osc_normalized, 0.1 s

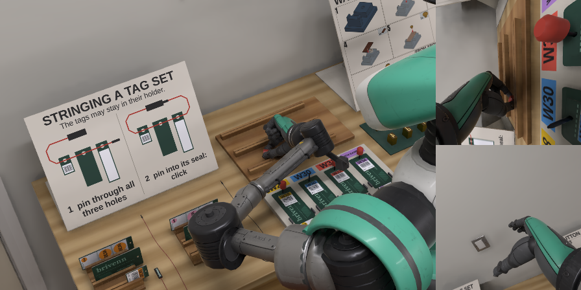R 457 -237 1324, 80 49 -34, 59 -75 31, 96, tips 15 -12 123, 21 106 124, 4 106 125, -13 107 122, -28 104 102. L 508 -90 877, 57 37 -73, -54 84 -1, 2, tips 15 -34 125, 16 -58 126, 6 -44 66, -10 -41 59, -21 -40 54. Camera -266 766 1995, 54 -49 -69, -71 -70 -7

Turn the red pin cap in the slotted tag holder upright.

[0.000, 0.000, 0.000, 0.000, 0.000, 0.000, -1.00, 0.000, 0.000, 0.000, 0.000, 0.000, 0.000, 0.000, 0.000, 0.000, 0.000, 0.000, 0.000, 0.000, 0.000, 0.000, 0.001, 0.000, 0.017, -0.021, 0.049, -0.012, 1.00, 0.000, 0.000, 0.000, 0.000, 0.000, 0.000, 0.000, 0.000, 0.000, 0.000, 0.000, 0.000, 0.000, 0.000, 0.000]
